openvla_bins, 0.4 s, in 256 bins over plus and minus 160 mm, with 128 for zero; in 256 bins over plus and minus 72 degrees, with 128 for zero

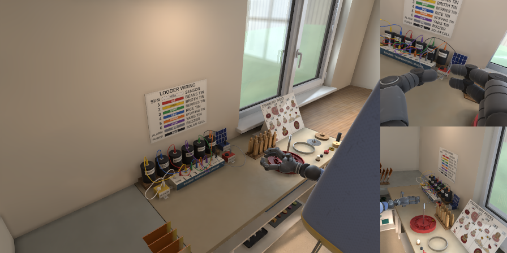R 418 171 1365, -76 -24 60, 61 -56 55, 23, tips 0 -24 158, 15 22 160, -15 22 160. Base. Camera 937, -3 -89 -46

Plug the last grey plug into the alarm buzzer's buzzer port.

done
